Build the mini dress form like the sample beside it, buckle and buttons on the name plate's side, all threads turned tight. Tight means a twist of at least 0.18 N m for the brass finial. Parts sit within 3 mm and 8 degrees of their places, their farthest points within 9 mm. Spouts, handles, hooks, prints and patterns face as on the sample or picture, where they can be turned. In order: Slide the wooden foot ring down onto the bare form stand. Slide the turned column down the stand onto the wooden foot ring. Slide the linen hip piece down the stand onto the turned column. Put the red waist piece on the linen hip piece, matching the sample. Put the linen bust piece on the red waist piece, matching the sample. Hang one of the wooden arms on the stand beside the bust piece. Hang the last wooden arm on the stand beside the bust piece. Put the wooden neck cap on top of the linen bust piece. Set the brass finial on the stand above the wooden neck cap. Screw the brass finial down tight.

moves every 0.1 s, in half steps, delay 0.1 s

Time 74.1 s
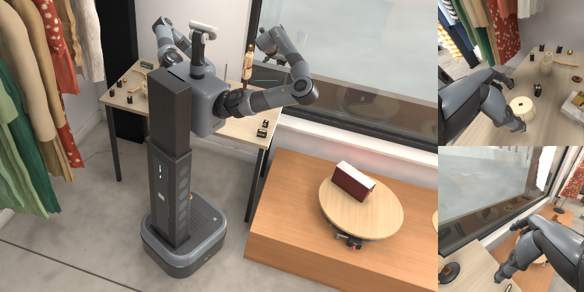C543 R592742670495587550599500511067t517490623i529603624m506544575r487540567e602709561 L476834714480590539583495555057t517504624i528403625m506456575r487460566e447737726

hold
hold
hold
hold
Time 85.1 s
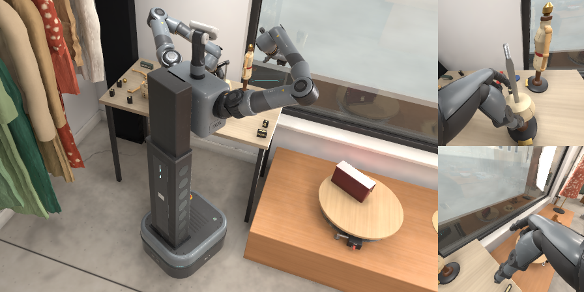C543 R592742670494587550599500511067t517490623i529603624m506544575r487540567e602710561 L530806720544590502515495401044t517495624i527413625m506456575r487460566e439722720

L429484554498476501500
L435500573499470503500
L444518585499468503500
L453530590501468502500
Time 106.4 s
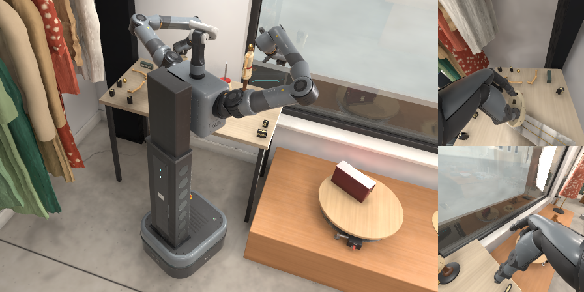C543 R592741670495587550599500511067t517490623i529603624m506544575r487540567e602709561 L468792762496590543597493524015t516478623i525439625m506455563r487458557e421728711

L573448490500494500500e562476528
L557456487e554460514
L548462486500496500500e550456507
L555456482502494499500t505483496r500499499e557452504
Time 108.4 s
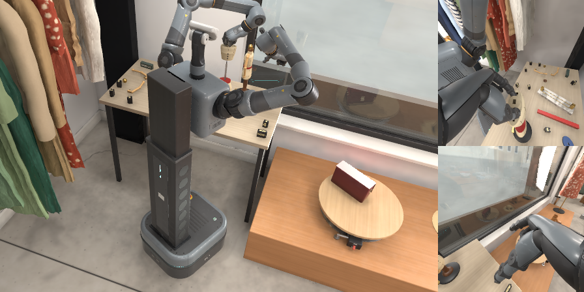C543 R592742670495587550599500511067t517490623i529603624m506544575r487540567e602710561 L534747717487590541588492546015t516478623i525439625m506455563r486457556e482687696

hold
hold
L498502501
L498506501502502499500
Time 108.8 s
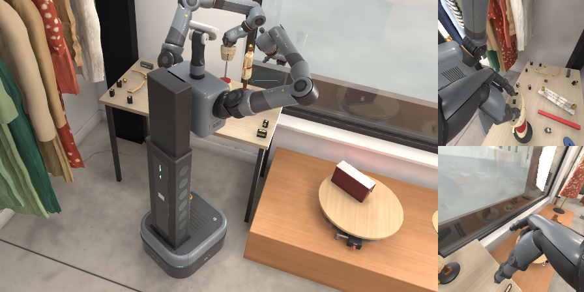C543 R592741670495587550599500511067t517490623i529603624m506544575r487540567e602710561 L534747717487591540588492546015t516478623i525439625m506455563r486457556e482687696

L497510499501504497500
L497510499
L497510499
L497510499
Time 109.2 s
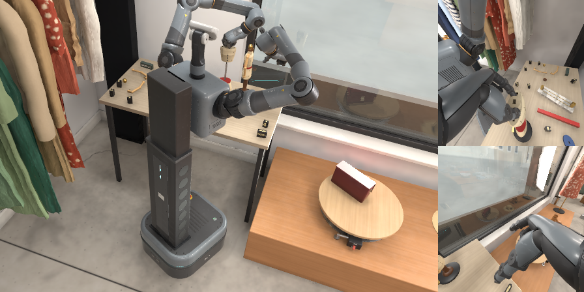C543 R592742670495587550599500511067t517490623i529603624m506544575r487540567e602710561 L534749717489591541589491545015t516478623i525439625m506455563r486457556e481687696

L500510500
L500512500
L500510500
L500506500
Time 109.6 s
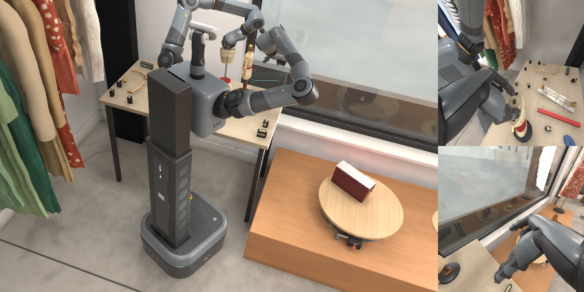C543 R592742670495587550599500511067t517490623i529603624m506544575r487540567e602710561 L533752717489591541589491545015t516478623i525439625m506455563r486457556e481687697

hold
hold
hold
L500510500
L500520500t505483496
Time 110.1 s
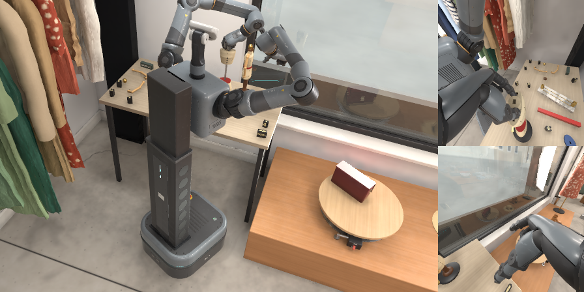C543 R592742670495587550599500511067t517490623i529603624m506544575r487540567e602710561 L534753717489591541589491545015t516478623i525439625m506455563r486457556e481688697

L500528500501498502500
L500534500
L500552500e515508505
L500566500
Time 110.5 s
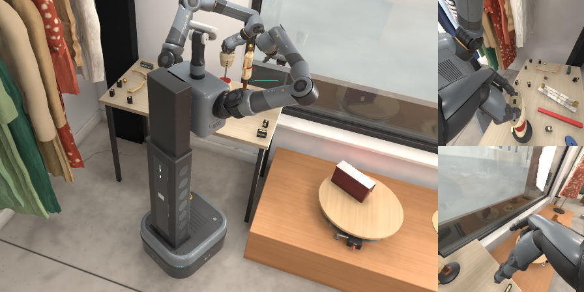C543 R592742670495587550599500511067t517490623i529603624m506544575r487540567e602710561 L533759717488590541589491545015t518478623i525439625m506455563r486457556e483689698

L500570500t503483496
L500568500e515528522
L500556500e508530527
L500542500e506524521
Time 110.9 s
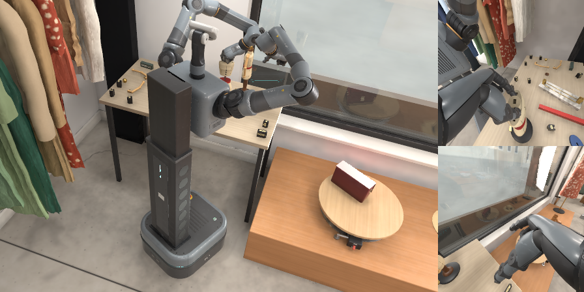C543 R592742670495587550599500511067t517490623i529603624m506544575r487540567e602710561 L534773717488590541589491545015t518478623i525439625m506455563r486457556e487693701

L500526500
L498516501
L500508500
L500502500
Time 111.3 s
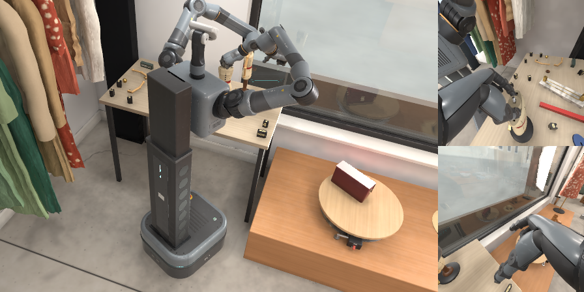C543 R592741670495587550599500511067t517490623i529603624m506544575r487540567e602710561 L534780717488590541589491545015t518478623i525439625m506455563r486457556e488697704

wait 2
Lt501492499i499508498
Lt501500500i500501500
Lt500501500i500499500
Lt500501500i500499500
L500500500t500502500i500498500
Lt500502500i500497500
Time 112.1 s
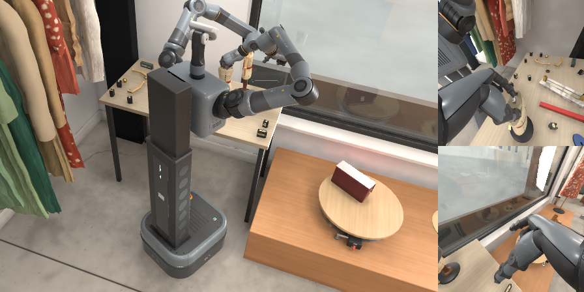C543 R592742670495587550599500511067t517490623i529603624m506544575r487540567e602710561 L534780717488590541589491545019t517481624i525436625m506455563r486457556e488697705

Lt500507500i501488500m500501504r500502504
Lt500508500i501486500m500502507r500503506
Lt500505500m500501508r500502508
Lt499500500m500500506
Lt500498500m500499505r500500504
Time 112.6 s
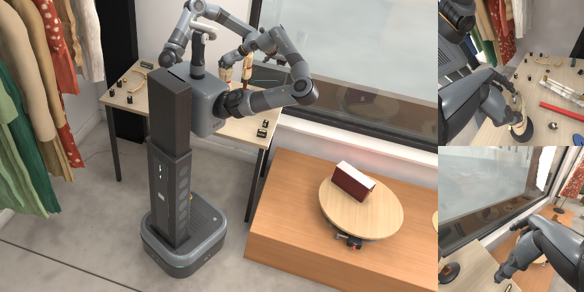C543 R592742670495587550599500511067t517490623i529603624m506544575r487540567e602710561 L534780717488590541589491545032t517488624i526423626m506457570r487460562e489697705

Lt500498500m500500503
Lr500500502
hold
L501492491
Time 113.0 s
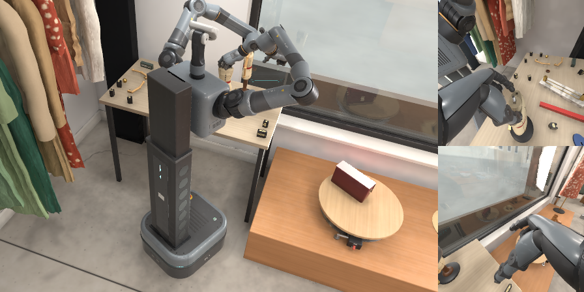C543 R592742670495587550599500511067t517490623i529603624m506544575r487540567e602710561 L534780717488590541589491545031t517486624i526421625m506456575r487460566e489697705

L505482479
L503464469501506502500
L496440461503514501500
L474434482503520503500
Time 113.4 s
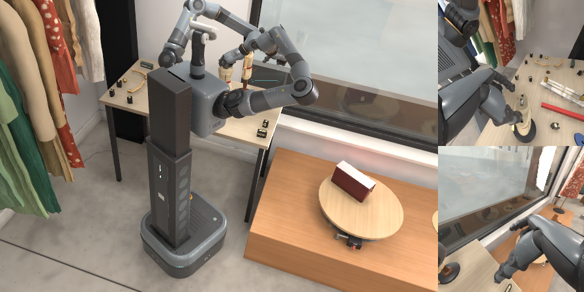C543 R592742670495587549599500511067t517490623i529603624m506544575r487540567e602710561 L534775712489590542590492542031t517486624i526421625m506456575r487460567e488695703

L447448528503524503500
L428472565501526504500e420484509
L423492580502528506500e417494512
L424506582504528505500e416504516
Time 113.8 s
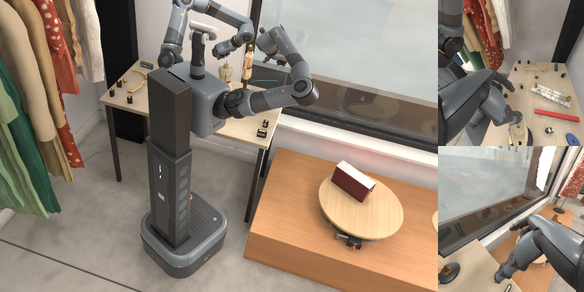C543 R592741670495587550599500511067t517490623i529603624m506544575r487540567e602710561 L523765719496589545597493524031t517486624i526421625m506456575r487460567e475690702

L426516581504528505500e415516519
L429526578504530505500e412534528
L430536575504530505500e410554534
L432546575504528505500e408568534
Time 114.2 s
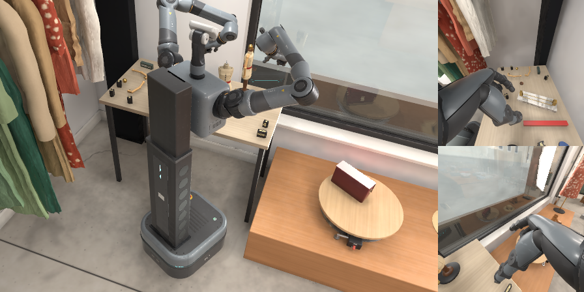C543 R592741670494587550599500511067t517490623i529603624m506544575r487540567e602709561 L507769736503588547600495502031t517486624i526421625m506456575r487460567e456694706

L435556571504528505500e411580529
L442552562504526505500e417578518
L451544550503522503500e427568506
L461530538503514503500e444554499
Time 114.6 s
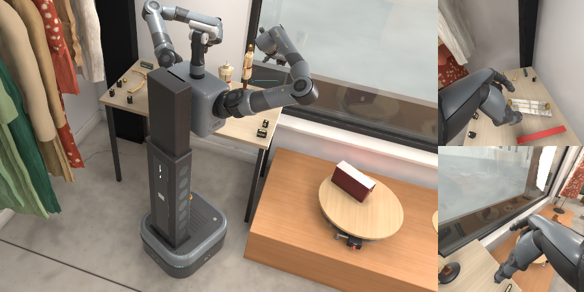C543 R592741670495587549599500511067t517490623i529603624m506544575r487540567e602710561 L494780750510587548598498482031t517486624i526421625m506456575r487460567e436709712

L469518526503508501500
L480510516503504501500
hold
L501502502
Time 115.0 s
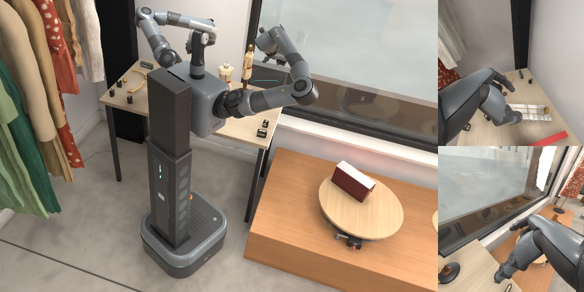C543 R592741670495587550599500511067t517490623i529603624m506544575r487540567e602710561 L488784755512586549597500476031t517486624i526421625m506456575r487460567e427718711

hold
L500500500
R500504500 L498504501
R500516500e499518498 L500516500e497518499
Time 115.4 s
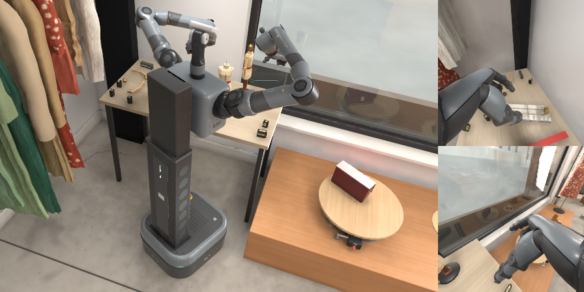C543 R592742670495587550599500511067t517490623i529603624m506544575r487540567e602709561 L488784755512586549597500476031t517486624i526421625m506456575r487460567e427718711

R500534500e499536498 L500534500e497536499
R500546500e500546500 L500546500e500546500
R500552500e502546499 L500552500e501544502
R500550500e502544499 L500550500e503542501
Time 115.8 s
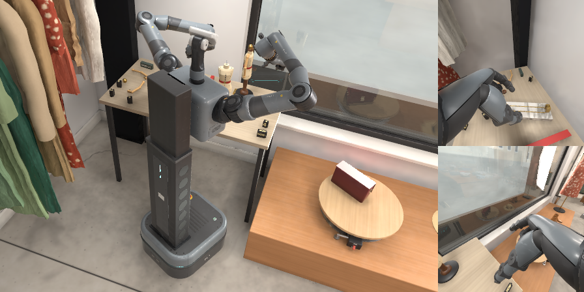C543 R592750670495587550599500511067t517490623i529603624m506544575r487540567e602716561 L488792755512586549597500476031t517486624i526421625m506456575r487460567e427724711

R500544500e500542500 L500544500e500542500
R500534500e499542498 L500534500e497542499
R500520500e498530501 L499520498e495534498
hold
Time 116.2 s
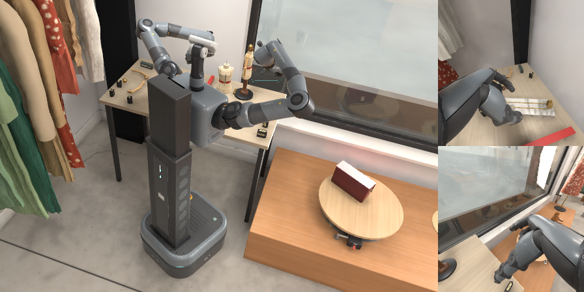C543 R592759670495587550599500511067t517490623i529603624m506544575r487540567e602725561 L488801755512586549597500476031t517486624i526421625m506456575r487460567e427733711

hold
R499500498 L500500500
hold
Li500502500
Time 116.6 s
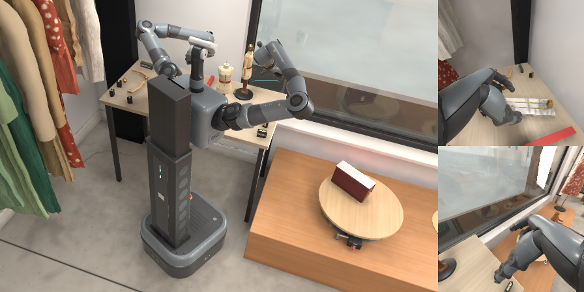C543 R592759670495587550599500511067t517490623i529603624m506544575r487540567e602727561 L488801755512586549597500476031t517486624i526421625m506456575r487460567e427735711

L490504502t500494500i500506500
L473510502497498499500t500489500
L448520504496496500500t500495500i500507500
L424530509494494500500t500496500i500506500
L411540512491490499500t500500499i500504499
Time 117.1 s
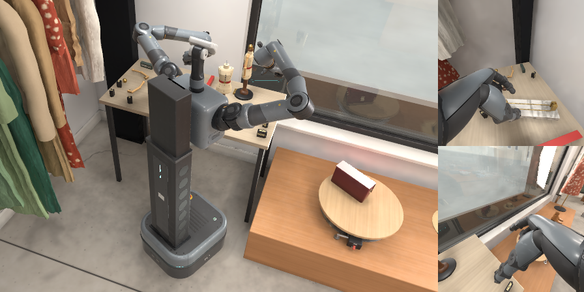C543 R592759670495587550599500511067t517490623i529603624m506544575r487540567e602727561 L482804755511587548598499478020t517478624i526428625m506456575r487460567e421739709

L404546510491488499500t500493499i499507498m500500499r500500499e435542447
L404546510491488499500t500498500i500501500m500500501r500500499
L402544511492488501500t500499500i500502500m500499500
L404544512492488501500t500495499i499505499m500500498r500500498
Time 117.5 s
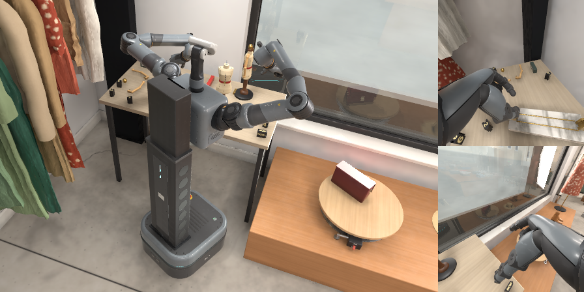C543 R592759670495587550599500511067t517490623i529603624m506544575r487540567e602727561 L461813757508590542599498486012t517474623i525435624m506456574r487460566e407749698

L404546510491488499500t500501500i500498500m500500501r500500501
L404548510491488499500t500501501m500500501
L402546511492490501500
L404546510491490499500e489486470
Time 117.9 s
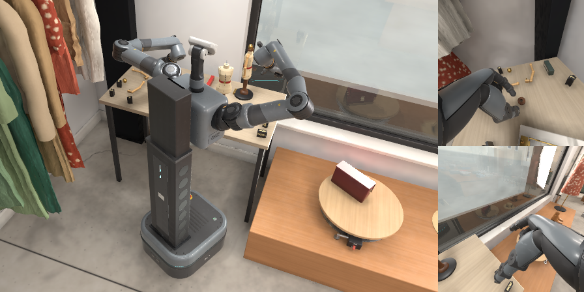C543 R592759670495587550599500511067t517490623i529603624m506544575r487540567e602727561 L440823759505593537600497495013t517474623i525434625m506456575r487460566e400753687

L404546510491488499500e495480481
L404548512492488501500e503478497
L409550513491488499500e507482506
L421550512493490498500e507492512
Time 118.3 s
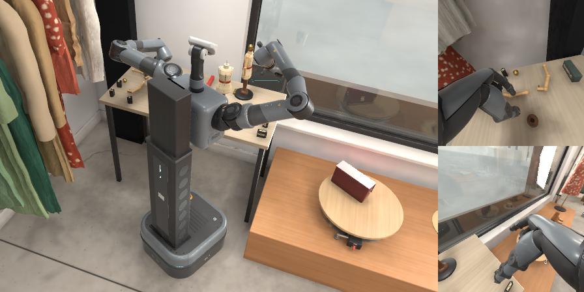C543 R592759670495587550599500511067t517490623i529603624m506544575r487540567e602727561 L418834761502595531600497503014t517475624i525432625m506456575r487460567e398750682

L442552511494492500500e511498524
L465546509496494501500e516496532
L482538504498496501500e516496530
L494522502e512494521
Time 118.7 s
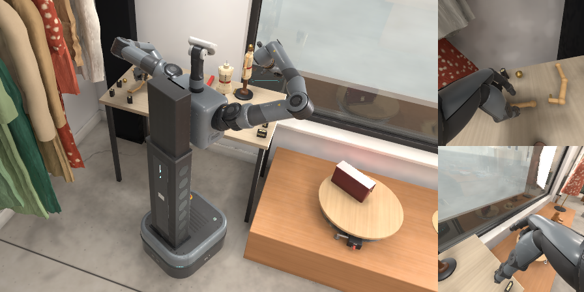C543 R592759670495587550599500511067t517490623i529603624m506544575r487540567e602727561 L404845763501597526599496510014t517475624i525432625m506456575r487460567e401748687

L500508500
hold
hold
L501502502
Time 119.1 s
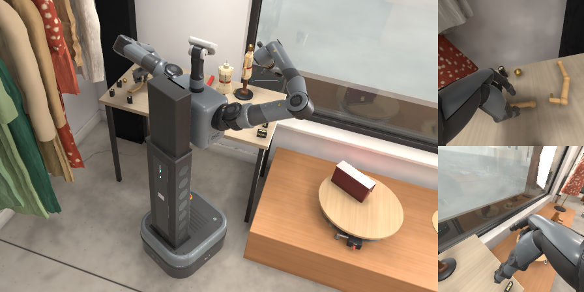C543 R592759670495587550599500511067t517490623i529603624m506544575r487540567e602727561 L404848763501597526599496510014t517475624i525432625m506456575r487460567e402747690

L500512504
L500524506e519492529
L502532510e524494536
L502534510e521502533
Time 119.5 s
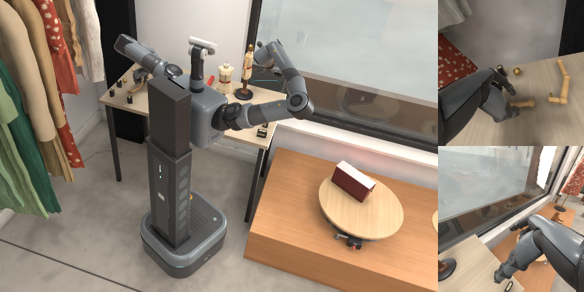C543 R592759670495587550599500511067t517490623i529603624m506544575r487540567e602727561 L404850764501597526599497510014t517475624i525432625m506456575r487460567e404747693

L501526508e518500525
L501516502e513500517
L499508498
hold
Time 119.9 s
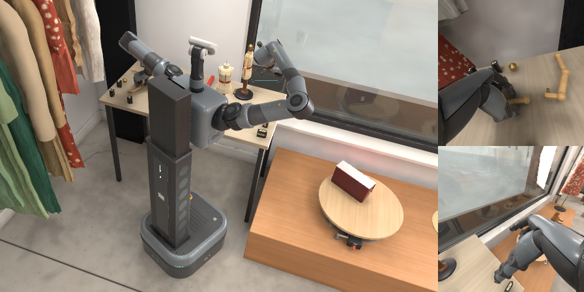C543 R592759670495587550599500511067t517490623i529603624m506544575r487540567e602727561 L404855766501597526599497510014t517475624i525432625m506456575r487460567e408747699

hold
Lt499501499
Lt499496499i500502500
L500502500t499494500i500504500
Lt500496500
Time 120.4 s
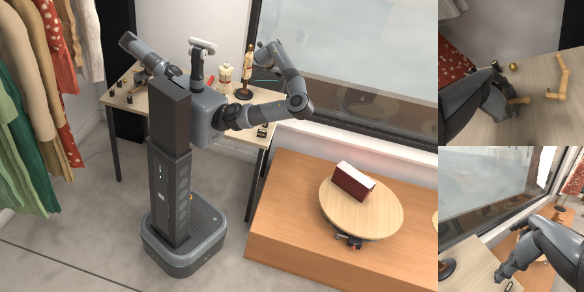C543 R592759670495587550599500511067t517490623i529603624m506544575r487540567e602727561 L404855766501596526599497510013t517474623i525433625m506456575r487460567e408747699

Lt500496500i500504500
Lt500496500i500504500
Li500504500
L498502501t500495500i500504500
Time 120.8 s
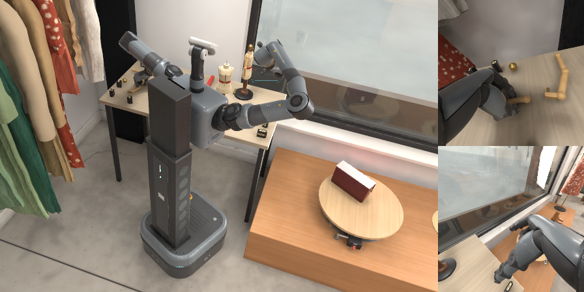C543 R592759670495587550599500511067t517490623i529603624m506544575r487540567e602727561 L404855766501597526599496510007t517470624i525438625m506456575r487460567e408747699

Lt500494500i500504500
Lt500494499i500505500
Lt500493499i500505500
L496502500t500496499i500502499
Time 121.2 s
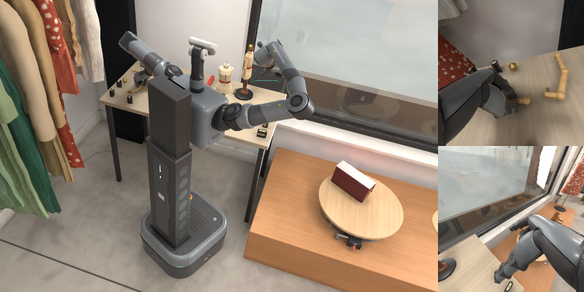C543 R592759670495587550599500511067t517490623i529603624m506544575r487540567e602727561 L404855766501596526599496510002t517468624i524442625m506456575r487460567e408747699

R499500503 Lt501490497i500507497m500500498r500500498
Lt501484495i499512495m500500497r500500497
Lt502482494i499515494m500500497r500500497
L500502500t502484495m500500497r500500497
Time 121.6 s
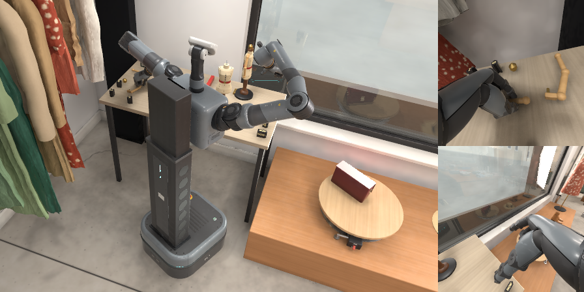C543 R592759670495587550599500511067t517490623i529603624m506544575r487540567e602727561 L404855766501597526599496510000t516465624i524443625m506456573r487460565e408747699

Lt503484495m500500497r500500497
Li499515494m500500497r500500497
R496498501t500503501i500495501 Lm500500497r500500497
R486490509501498502500t500509501i499489501 L499496498
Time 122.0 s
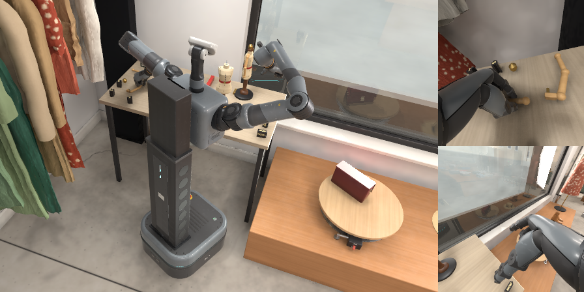C543 R592759670495587550599500511067t517490623i529603625m506544575r487540567e602727561 L404855766501596526599496510000t516465624i524443625m506456569r487460561e408747699

R474478522504498505500t500512501i499488500 L499488498i499516493m500500497r500499497
R455470540505498509500t500511500i499490500 L503474501t504487496i499513495m500500497
R440464552509496514500t500509499i499491499 L510460503499498498500t503492498i499509497m500500497r500499498
R432462557511494517500t500510500i499489500 L524442506498492488500t503493498i499507497m500499498r500499499
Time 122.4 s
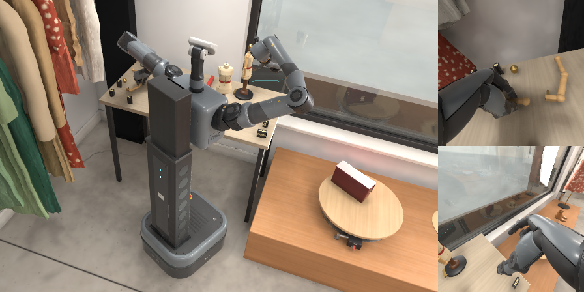C543 R584754677489585552599505513046t517503624i527588625m506544575r487540567e602724567 L404851766501597526599496510000t516465624i524443625m506456565r487459558e407746697

R429462561511492517500t500501500i500500499e491474563 L539430507497484480500
R425462562511492517500t500510500i499492500m500500498r500500498e486472565 L556428507495480474500t503492498i499509497r500499500e486502480
R425464562511494519500t500501500i500497500m500500499r500500499 L570432510493480470500t503490497i499510496
R428466563513494517500t500501500i500496500 L577438512493480470500t503489497i499512496
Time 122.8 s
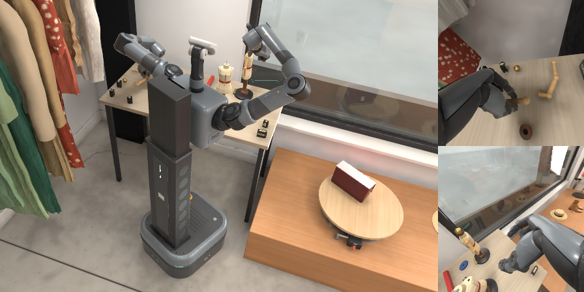C543 R568745690476578557597517518033t517512624i527579625m506544574r487540566e600719581 L415837768513596525596481523000t516465624i524443625m506455564r486458557e404745691

R432472564513494517500t500501500m500500501r500500501 L580442513493480470500t503487496i499513495
R444494555510494515500 L583444510493478470500t503485495i499514494r500500499
R460512547507496512500t500503500 L583444505493478470500t504484494i499516493
R474520533505498507500t500508499i499490499m500500499r500500499 L584444501493480470500t504484495
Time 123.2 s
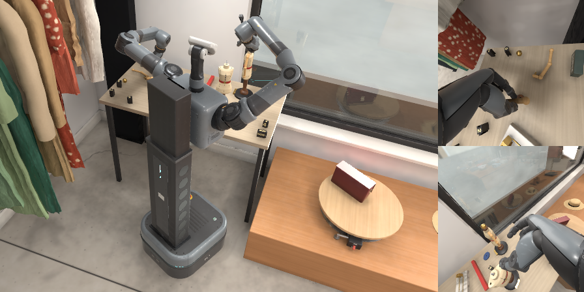C543 R554742703465570561594526524031t517513624i526578625m506544575r487540567e597716594 L433824770530592524584462539000t516465624i524443625m506455564r486457557e405745693

R486518520t500501500i500500501m500501500r500501500 L581444495494480472500
R495510508i500503500m500500501r500501500 L582444491494478472500
R498502501m500500501r500500501 L581444489493480470500
L581444487493480470500
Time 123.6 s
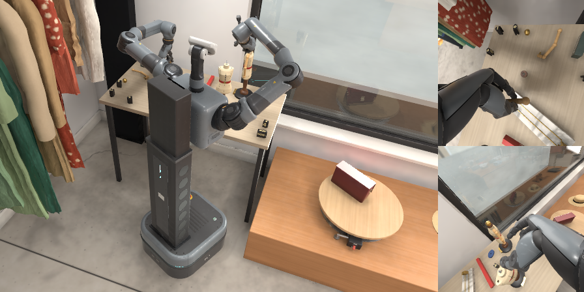C543 R551745707463569562593528525028t517515624i526577625m506544575r487541567e596717600 L451812770545585527567448553000t516465624i524443625m506455564r486457556e406745695

L580444485493478470500e501506504
Re498496494 L580446481493478470500e499508503
L579446477493480470500
L578444475495480470500
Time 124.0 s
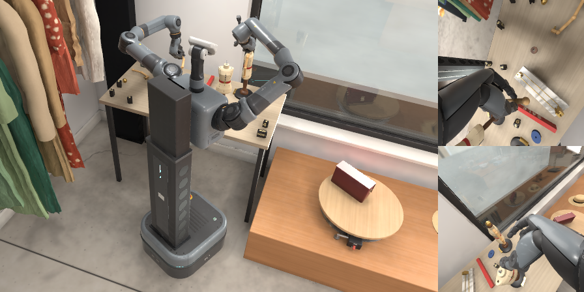C543 R551744707463569562593528525030t517515624i526578625m506544575r487540567e595717599 L470800767558575532544438565000t516465624i524443625m506455564r486457556e407746696

L578444473495480470500
L579444471493480470500
L577448467493480470500
L576448463493478470500
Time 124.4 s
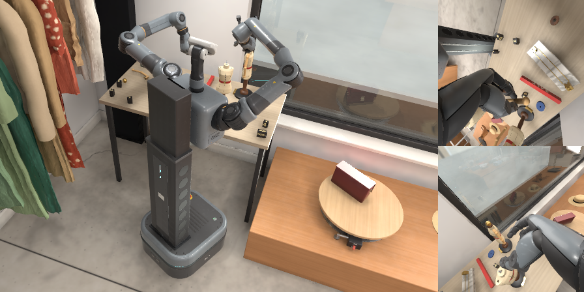C543 R551744707463569562593528525030t517515624i526578625m506544575r487540567e595716599 L488787761568562539519434572000t516465624i524443625m506455564r486457556e407746696

L575446459493478470500
L574446458495480470500
L572448454495480470500e493510494
L572448452495480470500
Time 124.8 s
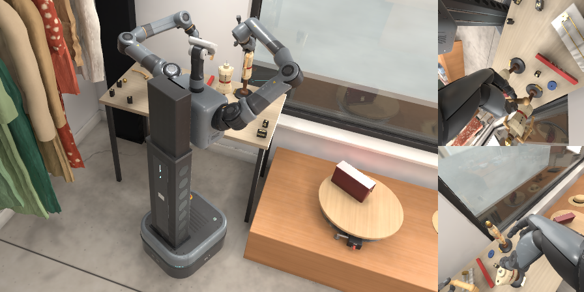C543 R551744707463569562593528525030t517515624i526578625m506544575r487540567e595716599 L505775753573548549492435576000t516465624i524443625m506455564r486457556e406746695

L571448450495480470500t506484495
L569452451494480472500
L564454455495480474500
L556460462496484478500
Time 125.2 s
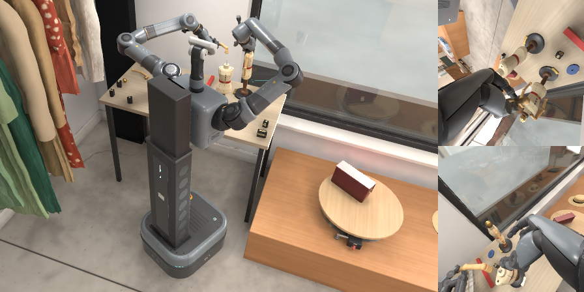C543 R551744707463569562593528525030t517515624i526578625m506544575r487540567e595716599 L520763743573535559467443575000t517465624i524443625m506455564r486457556e405747694

L546466470497488482500
L534476481498492488500
L522484490499496492500t504488497i499511496m500500499
L511492496t503493498i499507497
